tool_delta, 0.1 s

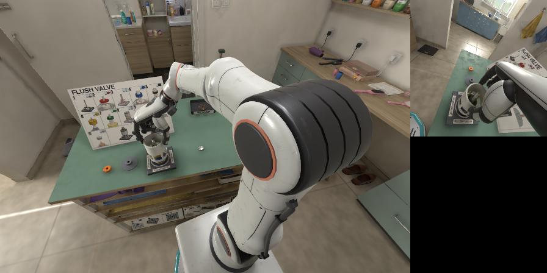R -214 496 420, -3 99 -14, -100 -2 6, 48, tips 21 20 177, 21 115 178, 9 63 89, -15 61 79, -31 59 72. Camera 647, 0 75 67, 100 0 0

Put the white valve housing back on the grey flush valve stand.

R497500517500499500485t501515498i501484499m500500500r500501500l501500500
